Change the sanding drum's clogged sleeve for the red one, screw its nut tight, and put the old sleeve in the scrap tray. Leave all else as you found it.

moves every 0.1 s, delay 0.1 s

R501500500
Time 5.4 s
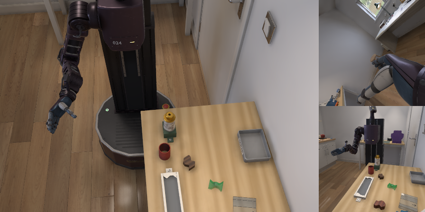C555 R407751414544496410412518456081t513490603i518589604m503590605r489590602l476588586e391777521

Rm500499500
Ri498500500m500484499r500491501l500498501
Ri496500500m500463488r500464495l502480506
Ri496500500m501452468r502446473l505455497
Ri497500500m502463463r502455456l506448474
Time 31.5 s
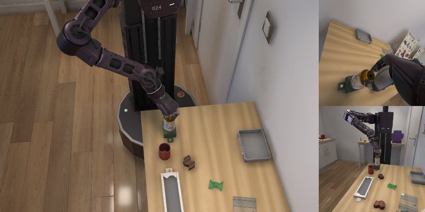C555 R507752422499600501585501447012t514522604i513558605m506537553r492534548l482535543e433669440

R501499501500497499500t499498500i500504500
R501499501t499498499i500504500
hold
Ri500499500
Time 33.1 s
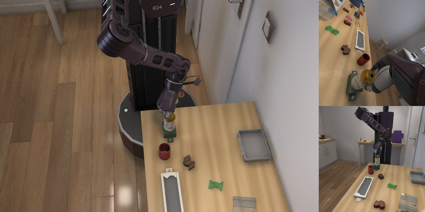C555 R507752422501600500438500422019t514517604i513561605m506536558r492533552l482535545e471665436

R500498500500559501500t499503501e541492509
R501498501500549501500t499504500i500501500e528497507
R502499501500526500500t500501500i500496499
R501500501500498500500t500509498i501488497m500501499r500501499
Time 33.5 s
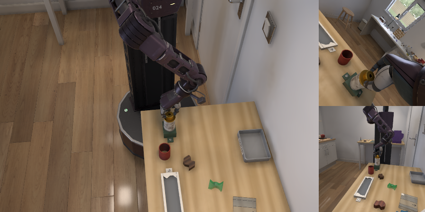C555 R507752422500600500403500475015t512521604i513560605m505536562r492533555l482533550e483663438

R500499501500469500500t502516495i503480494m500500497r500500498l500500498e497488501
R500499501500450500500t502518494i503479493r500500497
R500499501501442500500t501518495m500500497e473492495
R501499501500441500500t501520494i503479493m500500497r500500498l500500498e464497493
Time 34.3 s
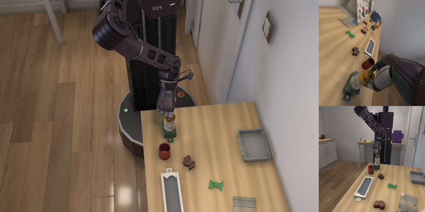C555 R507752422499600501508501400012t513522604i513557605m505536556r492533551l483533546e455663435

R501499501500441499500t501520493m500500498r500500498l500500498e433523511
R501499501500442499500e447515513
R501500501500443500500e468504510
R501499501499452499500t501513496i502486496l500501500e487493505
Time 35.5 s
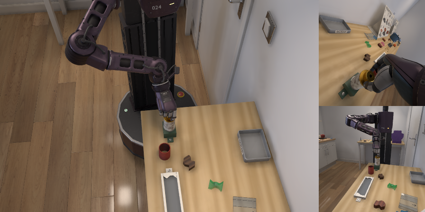C555 R507752422501600501517501401018t512518604i513561605m505536555r492533550l482533545e441681438

R501500501499558501500t500499500m500500505l500500503
R499498499498560502500m500500504r499501503e579453497
R499497499499560502500r499500503e568467505
R500497500499559502500t500505500i500496500m500500503r499500504l500499503e554481508
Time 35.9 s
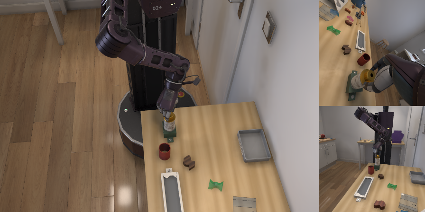C555 R507752422501600501448501415019t513517604i513561605m505536560r492534552l482533548e464668435

R500499501499559501500e542492509
R500498500499550501500i500501500l500500502e531495508
R501499500500529500500t500501500i500498500
R501499501500501500500t501508498i501490498m500501499r500501498l500501499
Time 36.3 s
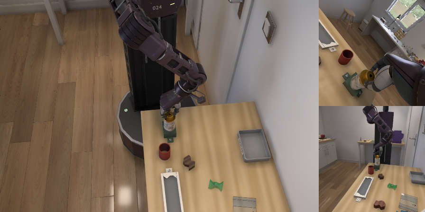C555 R507752422500600500404500472015t513521604i513560605m505536562r491533556l482533550e482663438

R500499501500472500500t502517495i502481495m500500497r500500497l501500498
R499499501500451500500t502520494i503478493l501500498
R500499502500443500500t501520494m500500497r500500498l501500498e477491496
R501499501500442500500t501521493i503480493m500500497r500500498l501500498e467496494
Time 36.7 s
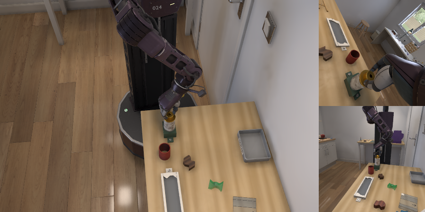C555 R507752422500600500425500434012t514522604i513557605m505536560r491533553l482533548e481659438

R501499501500443500500r500500498e456503493
R501499501500442500500i502479493m500500497r500500498l500500498e443512494
R501500501500443499500e432522498
R501499501500442499500m500500497r500500498l500500498e426525504
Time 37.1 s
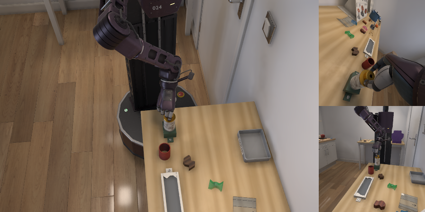C555 R507752422500600501506501400011t514523604i512557605m505536556r492533551l482533546e456663435

R500499501500442499500e432523510
R500499500499443500500t500519494i504479493m500501498r500501498l500501498e446516513
R500500501499443500500t500518494i504480493r500501498e462508512
R501499501500450499500t499512497i502487497r500500499l500500499e485496506
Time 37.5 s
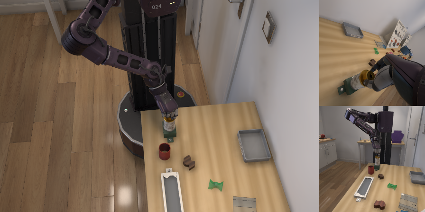C555 R507752422499600500570501429012t514523604i513557605m505537554r492534549l482534544e437669438

R502499500500470498500t500503499i499497499m500499501r500499501l500499501
R502499500500496499500t501498500i498501500e494505502
R502500501501525500500t501497500i499504500
R501500501500547500500t501498500i500505500
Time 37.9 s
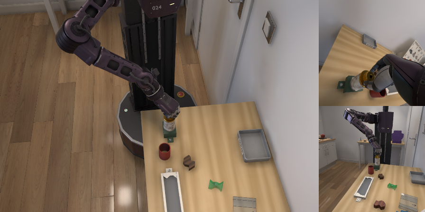C555 R507752422500600501584501446016t513519604i512559605m505536554r492533549l482533545e431672441

R500499499499558500500e509533498
R501499499499559500500i500501500e528519491
R502500500500560500500t500498500m500500502r500500501l501500501e546501485
R503501503500559500500t499498500m500500505r500500503e566472482
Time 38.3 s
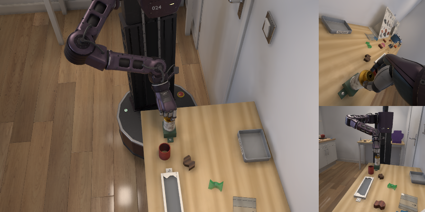C555 R507751422500600501529501404018t514519604i512562605m505536554r492533550l482533545e435681440

R502499501499558501500m500500505
R500497499499559502500m500500505l500500501e582452497
R499498499499559502500t499500500r500500502l500500501e570465505
R499498499499559502500t499505500i500494500m500501503r500501503l500500504e555480508
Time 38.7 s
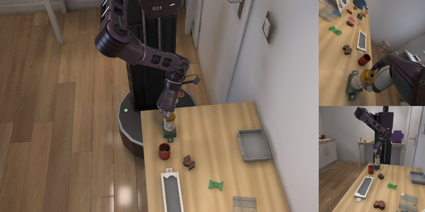C555 R508752422501600501450501413020t513517604i512562605m505536560r492533552l482533546e463668435

R499498500500559501500r500501503e541493508
R500498501500553501500e531495508
R501498501500531501500t500501500i501497499
Rt501509498i502489497m500500499r500500499l500500499
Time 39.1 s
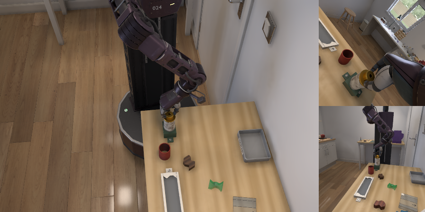C555 R507751422500600500403500474015t512520604i512559606m505537562r492534555l482533550e483662439

R500500502500501500500t502517495i503481494m500500497r500500497l500500498
Rt502521493i503478492l501500498
R501499501m500500497l501501498
Rt502521493i503478492m500500497r500500498l501501498
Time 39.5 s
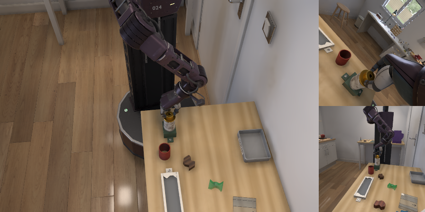C555 R507752422500600500403500475012t512522604i512557605m505537559r492534553l482533548e483663438

R501499502r500500498
R501499502499484500500m500500497r500500498l500500498
R501499501499462500500e498484502
R500499501500447500500t502520493m500500498r500500498l500500498e486485499
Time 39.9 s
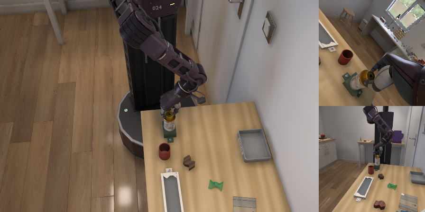C555 R507752422500600500412500453012t513523604i512557605m505537556r492534551l482534546e482660439

R500499501500442500500m500500498r500500498e470496494
R501499501500443500500e460500492
R501499501500442500500e448507492
R501499501500442500500t500520493m500501499r500501499l500501499e437516495
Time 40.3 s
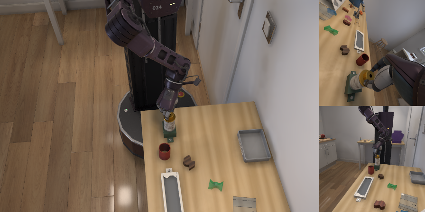C555 R507751422500600500464500407012t514523604i512557605m505537554r492534549l482534544e472659437

R501499501500442499500e427522500
R501499501500442499500e429523507
R501499501500441499500e435522513
R501499501499442500500m500500499r499501499e451515513
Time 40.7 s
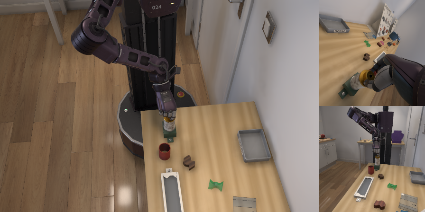C555 R507752422499600501553501415012t513523604i512557605m505538553r492535548l482535543e440668438

R501500501500444500500i504479493e476496508
R501499500500458499500t500509498i502490498e493490503
R502499500500480498500t500499500i500500499m500500501r501499501
R502500502500508499500t500498500i499502500m500500501
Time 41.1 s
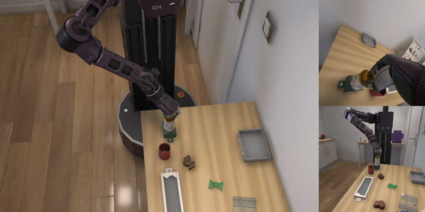C555 R507751422500600500590500457013t513522604i513557605m505538552r491535547l482535543e434667440

R501500502500536501500t500497500i499504500
R500499500500553501500
R500499499499559500500i500502500e518528495
R502500500499559500500e534515489
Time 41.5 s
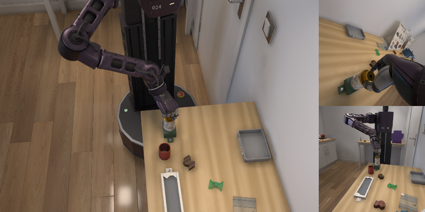C555 R507751422500600501549501413019t513518604i512561605m505538553r492534548l482535543e433680440

R503500501499558500500t500499500m500499504r500500502l500499503e553493484
R502500502500558501500m500500505r500498503e572465483
R500499500499559502500m500500505r499499505l500499502
R499498499499559502500i501499500m500500504l500500501e577455500
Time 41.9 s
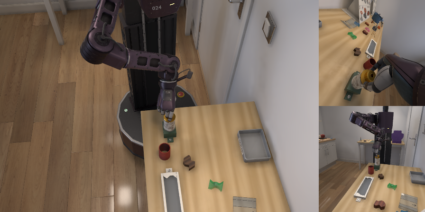C555 R508752422501600501481502402019t513518604i512562605m505537557r492533551l482534546e450676435

R499497500499559502500t500501500m500499505r499501504l500499504e563471506
R499497500499559501500t500504500i501496500e552484509
R500498500500559501500i500496500e540493509
R502499500500545501500t500504500i500496500e527498507
